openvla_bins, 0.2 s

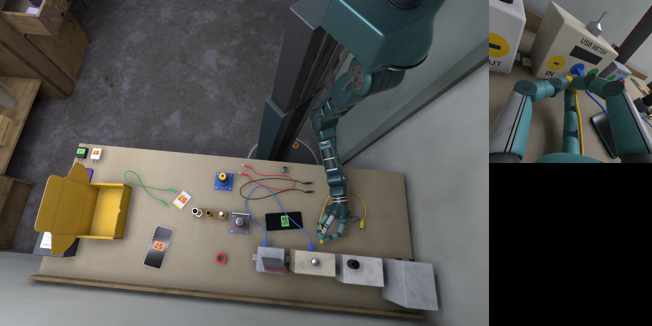R 319 300 980, -55 83 -13, -84 -54 9, 6, tips 0 -11 151, 10 6 150, -10 6 150. Base. Camera 1072, 1 -30 -95

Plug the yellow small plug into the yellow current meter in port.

134 127 128 128 127 124 0 128 128 128 128 128 128 128 128 128 128 128 124
